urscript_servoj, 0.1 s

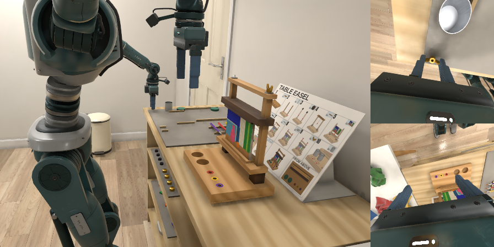R joints -12 125 25 134 122 -74 51, 303 -265 353, 0 0 -100, 0 100 0, 110. L joints 54 78 -88 68 -84 56 -14, 357 602 36, -1 0 -100, -2 -100 0, 35. Torso joints 484. Base. Camera 107 -951 483, 26 91 -33, 96 -26 4
servoj([-0.2036, 2.1773, 0.4284, 2.3415, 2.1253, -1.2859, 0.8840]) # right
rq_move(0) # right
servoj([0.9380, 1.3603, -1.5403, 1.1796, -1.4579, 0.9840, -0.2373]) # left
rq_move(175) # left
set_torso([0.484])
set_base([0.000, 0.000, 0.0000])

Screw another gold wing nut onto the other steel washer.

servoj([0.9855, 1.4072, -1.5179, 1.2775, -1.5064, 1.0482, -0.1525]) # left
rq_move(255) # left
set_base([0.000, 0.000, -0.0001])
